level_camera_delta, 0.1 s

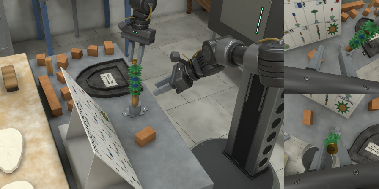R -13 732 1121, -12 97 -22, -88 0 48, 24. L 68 772 1005, -75 64 15, 19 0 98, 34. Base. Camera 985, 1 62 78, 100 -2 0

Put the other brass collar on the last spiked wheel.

R501505500500500500489 L500500500500500500500
